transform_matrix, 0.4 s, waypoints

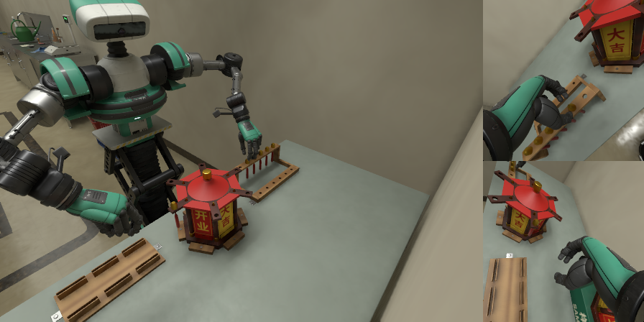R 543 -322 237, -1 2 -100, 56 83 1, 28, tips 15 25 124, 24 68 125, 6 68 125, -10 40 66, -21 40 60. L 433 240 133, 0 0 -100, -97 26 0, 31, tips 15 -24 124, 23 -70 125, 6 -70 125, -10 -40 66, -21 -39 60. Base. Camera 1020 -428 689, -57 61 -55, 74 68 -1
right matrix: -0.827 0.562 -0.011 0.543 0.562 0.827 0.018 -0.322 0.020 0.009 -1.000 0.237; gripper: 0.028; thumb: 0.015 0.025 0.124; index: 0.024 0.068 0.125; middle: 0.006 0.068 0.125; ring: -0.010 0.040 0.066; little: -0.021 0.040 0.060
left matrix: -0.256 -0.967 -0.001 0.433 -0.967 0.256 -0.002 0.240 0.002 0.000 -1.000 0.133; gripper: 0.031; thumb: 0.015 -0.024 0.124; index: 0.023 -0.070 0.125; middle: 0.006 -0.070 0.125; ring: -0.010 -0.040 0.066; little: -0.021 -0.039 0.060
base: 0.000 0.000 0.000

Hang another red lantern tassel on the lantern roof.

right matrix: -0.827 0.562 -0.012 0.543 0.562 0.827 0.018 -0.322 0.020 0.009 -1.000 0.237; ring: -0.010 0.041 0.065
left matrix: -0.256 -0.967 0.004 0.434 -0.967 0.256 -0.007 0.240 0.005 -0.006 -1.000 0.108
